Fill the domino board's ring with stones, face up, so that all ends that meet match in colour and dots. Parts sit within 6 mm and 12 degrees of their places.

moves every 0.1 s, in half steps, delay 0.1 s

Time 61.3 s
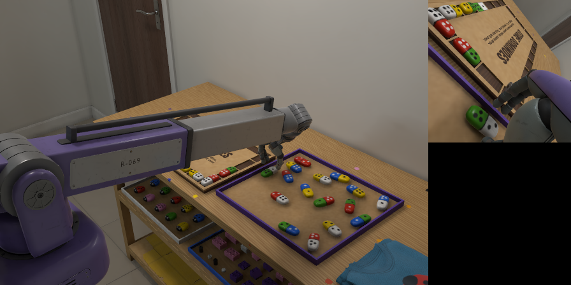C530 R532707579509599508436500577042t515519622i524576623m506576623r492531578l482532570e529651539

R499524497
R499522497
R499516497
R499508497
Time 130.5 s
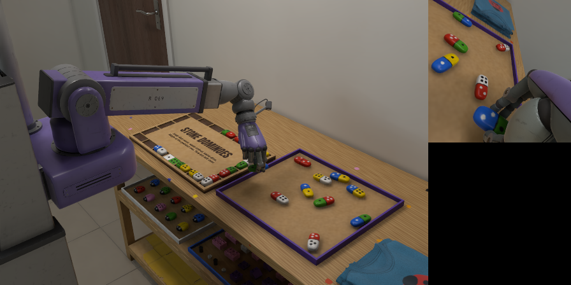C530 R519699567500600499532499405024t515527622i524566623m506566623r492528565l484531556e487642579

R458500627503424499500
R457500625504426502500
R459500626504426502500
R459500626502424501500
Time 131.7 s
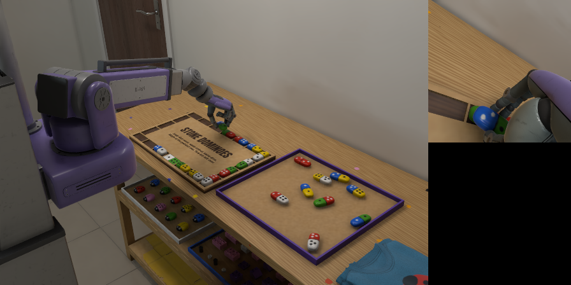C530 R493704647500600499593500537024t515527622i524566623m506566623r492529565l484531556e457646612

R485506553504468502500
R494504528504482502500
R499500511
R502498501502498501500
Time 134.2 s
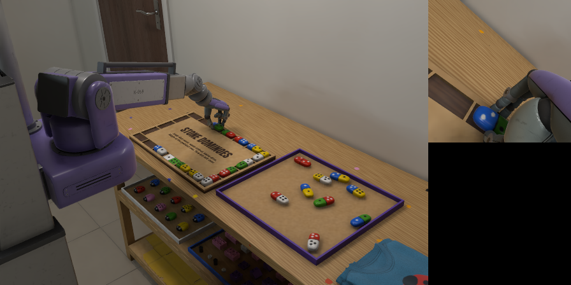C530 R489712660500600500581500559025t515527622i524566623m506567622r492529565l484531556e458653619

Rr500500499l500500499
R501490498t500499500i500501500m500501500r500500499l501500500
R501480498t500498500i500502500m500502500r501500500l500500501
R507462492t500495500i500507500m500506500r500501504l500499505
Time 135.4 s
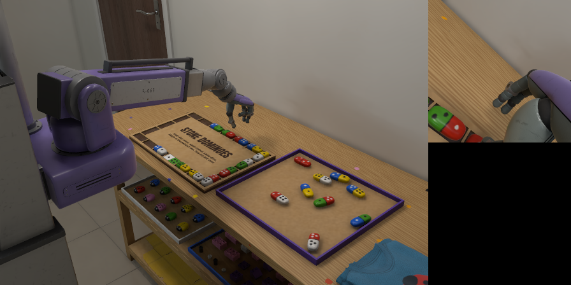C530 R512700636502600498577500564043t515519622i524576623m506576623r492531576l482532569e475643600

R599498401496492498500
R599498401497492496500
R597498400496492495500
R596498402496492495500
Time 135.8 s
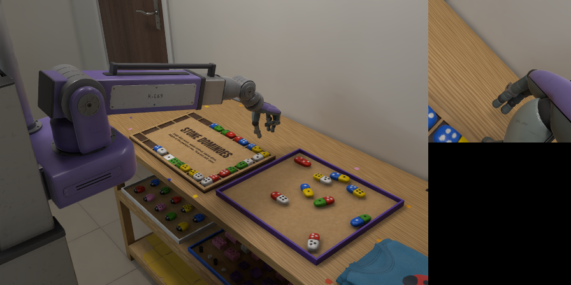C530 R533700616503600497573500569042t515519622i524576623m506576623r492532578l481532570e492643584

R595498404496492495500
R596502402497492496500
R597506400497492496500
R599512401497492496500
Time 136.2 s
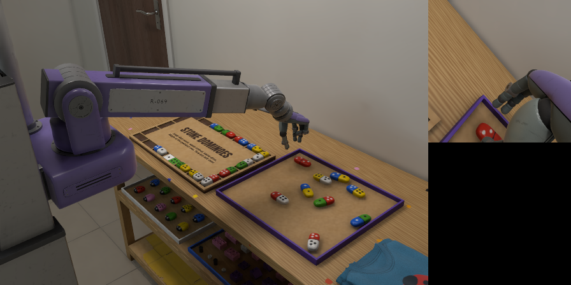C530 R554700595506600495568500573042t515519622i524576623m506576623r492532578l481532570e510643568

R595516404496492495500
R592518406496494495500
R583518413496494498500
R571516427496494498500
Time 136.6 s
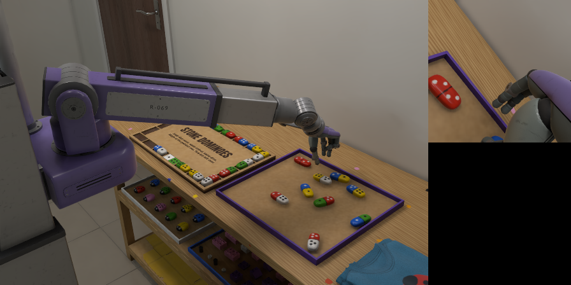C530 R572703578508599494565500576042t515519622i524576623m506576623r492532578l481532570e529646551

R552512446
R531506469499498497500
R513502484
R503500495
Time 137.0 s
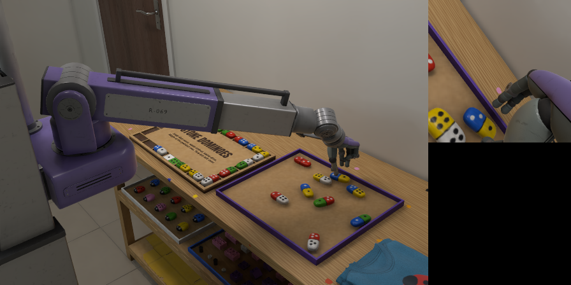C530 R584706566509599493562500578042t515519622i524576623m506576623r492532578l481532570e541649541

hold
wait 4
R497498501
hold
hold
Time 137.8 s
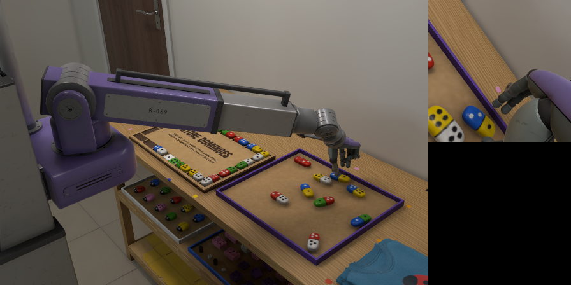C530 R584706565510599493562500578042t515519622i524576623m506576623r492532578l481532570e541649541

hold
R501510498t500501500i500498500
R501522498500502500500t500506499i500496499m500498499r500499499l501500500
R500528500t500501500i500499500m500499500r499500500l501500501
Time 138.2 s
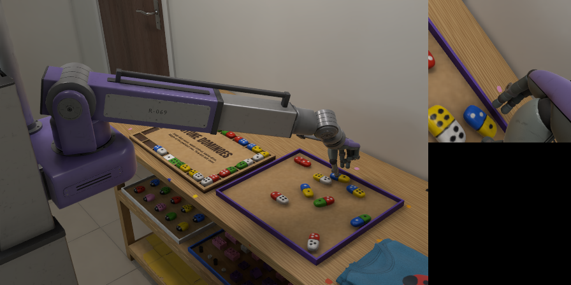C530 R584708565510599493562500578041t515519622i524575623m506576623r492532578l481532570e541650541

R498526499t500502500i500499500
R498520499t501505499i500497500m500498500r500499498l501500499
R498510499t500499500i500501500m500501500r501500500l500501500
R497502496t500499500m500499500r500500501
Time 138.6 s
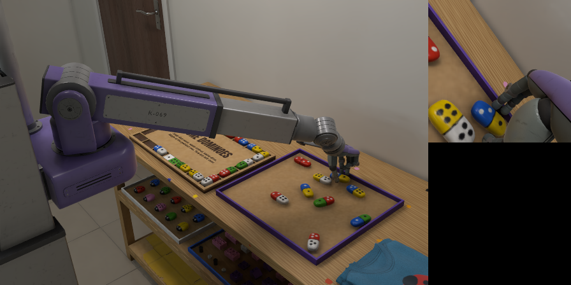C530 R584713565509599493563500578035t515524621i524572623m506574622r491531577l482532570e541655541

R495500493r500500501
R493500492
R495498493
R496498495
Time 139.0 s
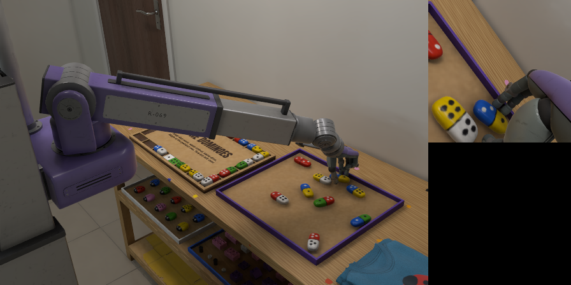C530 R583713564510599493563500578038t515522621i524575623m506574623r492531578l481533570e540656540

hold
R501498503i500499500
R504498505
hold
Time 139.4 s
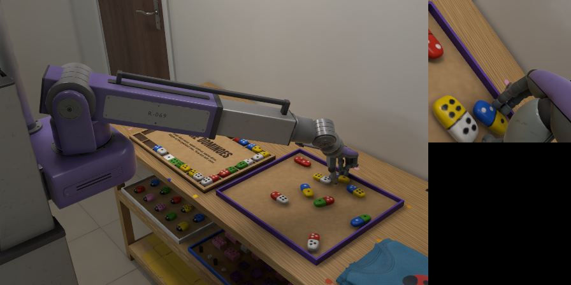C530 R583713564510599493563500578038t515522621i524575623m506574623r492531578l481533570e540656540

R502498501
hold
hold
hold
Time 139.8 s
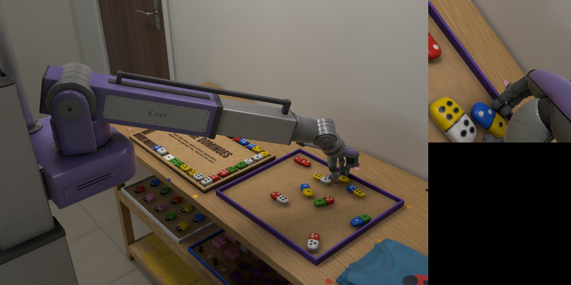C530 R584713565510599493563500578038t515522621i524574623m506574623r492531578l481533570e541656541

hold
hold
R498502499500494500500
R498504499500488500500
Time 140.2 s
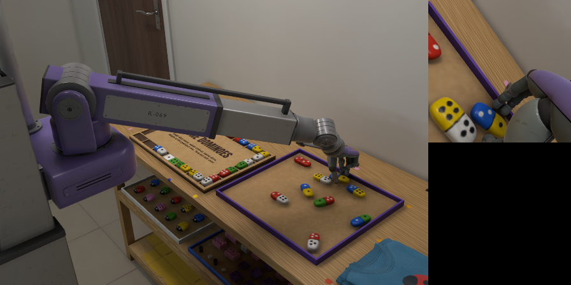C530 R584713565510599493562500578038t515522621i524574623m506574623r492531578l481533570e541656541

R499506497500490500500
hold
R500502500
hold
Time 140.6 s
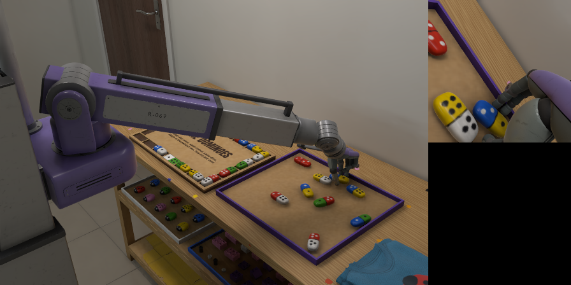C530 R584714565510599493558500581038t515522621i524574623m506574623r492531578l481533570e542657540

hold
R498498499
hold
Rt500502500i500496500m500497500
Rt500506500i500495500m500494500
R498500499t500509500i500495500m500491500
Rt500503500i500495500m500496500
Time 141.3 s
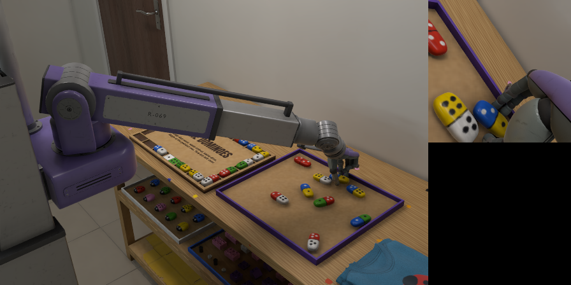C530 R584715565510599493558500581033t515524621i524571623m506571623r492531578l481533570e542657540

Rt500503500i500495500m500496500
Rt500502499i500498499m500499499r500500499l501500500
Rt501507498i499497499m500497499r500499497l501499498
Rt501512497i499496499m500495498r500499496l502499496
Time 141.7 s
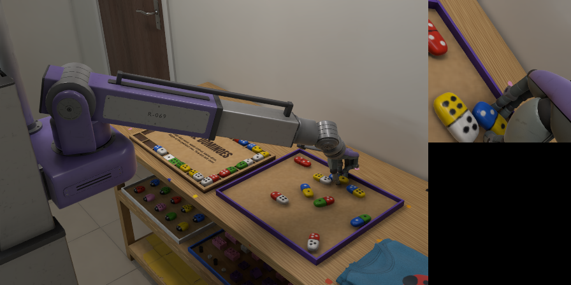C530 R584715565510599493558500581026t515527622i524568623m506567623r492531578l482533570e542657540

Ri499495499r500499496
Ri499494499m500494498r500499496l502499496
R500490500r500499496l501499496
R499480502r500499496l501499496
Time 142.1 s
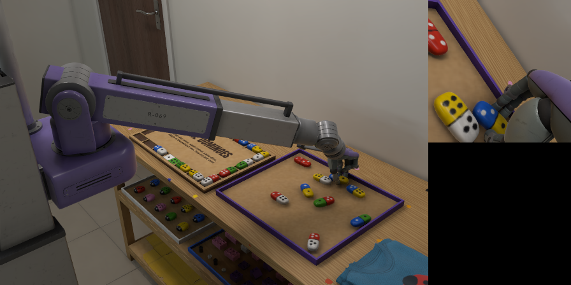C530 R584715565510599493558500581024t515528622i524568623m507567622r492530574l483531566e542657540

R492456507500494500500r500499496l501499496
R480436516500486500500r500499496l501500496
R460436535500472500500r500499496
R442446557500458500500r500499496l500500498
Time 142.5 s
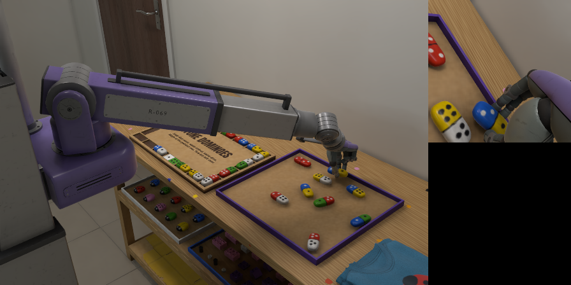C530 R582707566510599493554500584024t515528622i523568623m507567622r492529570l484530561e541650541

R422468576500442500500r500500496l500500498
R409486592500430500500
R402496597502426501500
R401498599501424503500r500500497l500501500
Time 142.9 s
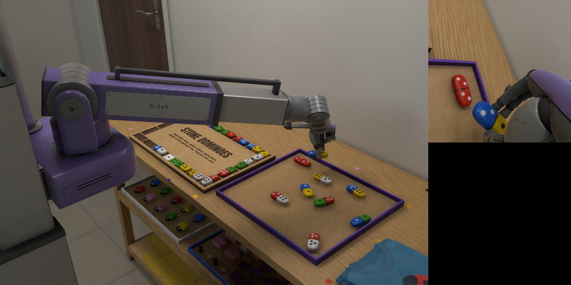C530 R570700579513599496525500597024t515528622i523568623m507567622r492528566l483530558e535644549

R401500599501424503500
R400500600501424503500
R397500601501424503500
R400500600501424503500
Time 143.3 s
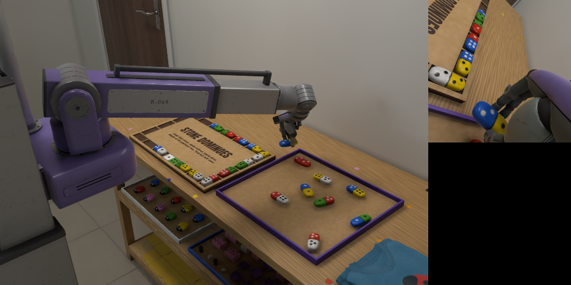C530 R547699603512599504465501594024t515528622i523567623m507567622r492528564l483531557e531643567

R400500600502422501500
R400500600502422501500
R401500599501424503500
R399502602501424503500
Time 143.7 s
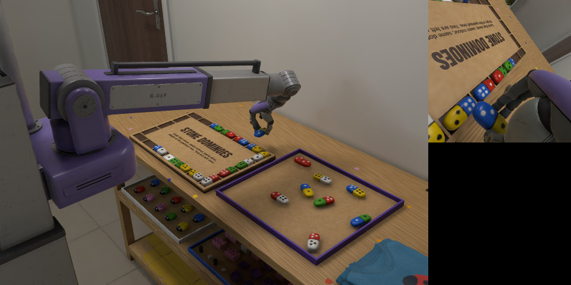C530 R526700624509599509421501561024t515528622i523567623m507567622r492528564l483531557e525644592

R401504603499424502500
R402508601499424502500
R403512600501424503500
R402514601502424501500
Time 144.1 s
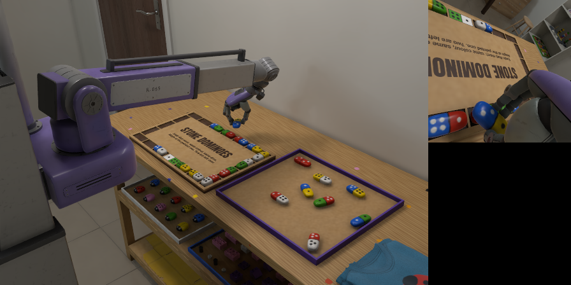C530 R505701645502599511401501511024t515528622i523567623m507567622r492528564l483531557e514645623

R405514596500428500500
R409514592499430502500
R426512574501444503500
R445508555502458501500
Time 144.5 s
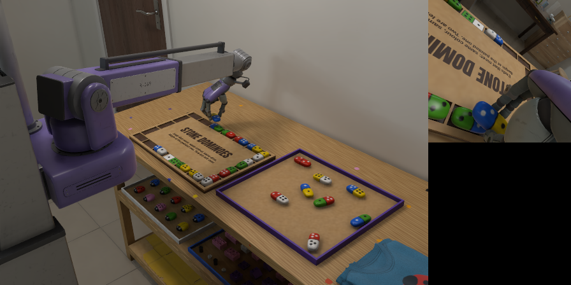C530 R485704666496599511409500459024t515528622i523567623m507567622r492528564l483531557e497648655

R467504532500474500500
R483502514500488500500
R494500503
R498498499502500501500
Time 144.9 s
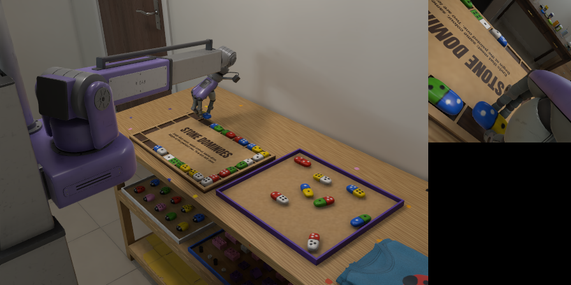C530 R477706674493599509420500440024t515528622i523567623m507567622r492528564l483531557e488650667

hold
hold
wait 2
R500496496
R503496495
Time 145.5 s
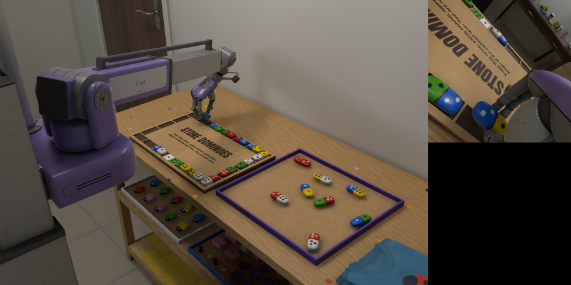C530 R476706674493599510420500440024t515528622i523567623m507567622r492528564l483531557e488650667

hold
hold
Rt502511496i500495499m499494498r500501498
hold
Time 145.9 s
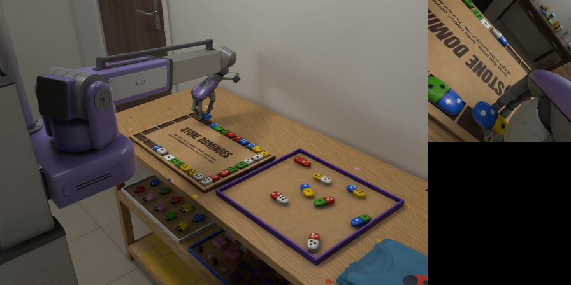C530 R477706674493599510420500440024t515528622i523567623m507567622r492528564l483531557e489650667

R499498497
R500506500
R499516502
R499522502
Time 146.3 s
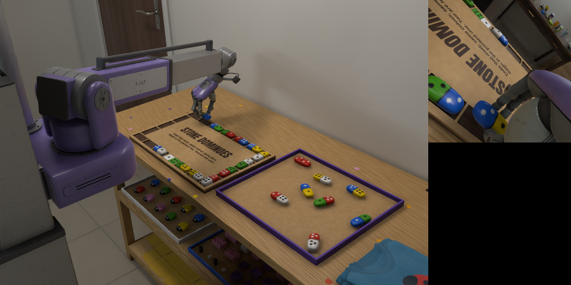C530 R477707674493599510420500440024t516528621i524568623m506567622r493529563l483531557e489651667

R500520500
R500514500
R501508498t500511497r499500499
hold
